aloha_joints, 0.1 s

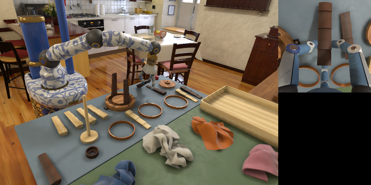R joints -31 60 43 57 -25 78 14, 407 474 85, -21 5 -98, 65 76 -10, 55, tips 0 -25 146, 20 12 146, -50 29 147. Torso joints 482. Base. Camera 1155 -275 598, -65 59 -49, 66 75 4
[-0.533, 1.050, 0.744, 0.987, -0.435, 1.353, 0.250, 0.38, 0.000, -0.025, 0.146, 0.020, 0.012, 0.146, -0.050, 0.029, 0.147, 0.482, 0.000, 0.000, 0.000]

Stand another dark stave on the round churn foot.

[-0.535, 1.055, 0.766, 0.948, -0.391, 1.416, 0.244, 0.28, 0.000, -0.020, 0.144, 0.016, 0.006, 0.144, -0.050, 0.029, 0.147, 0.482, 0.000, 0.000, 0.000]
